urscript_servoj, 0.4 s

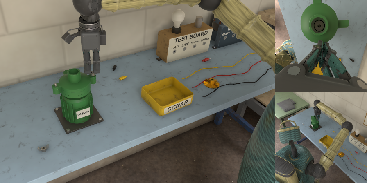R joints 112 11 88 84 -69 -94 -155, 722 160 972, 0 0 -100, 74 -67 0, 3. Torso joints 415. Camera 108 717 1519, 47 -63 -62, -78 -63 5
servoj([1.9547, 0.1964, 1.5305, 1.4650, -1.2001, -1.6448, -2.7005])
rq_move(248)
set_torso([0.415])

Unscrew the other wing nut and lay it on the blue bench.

servoj([1.9474, 0.2005, 1.5423, 1.4707, -1.2127, -1.6467, -2.8091])
rq_move(216)
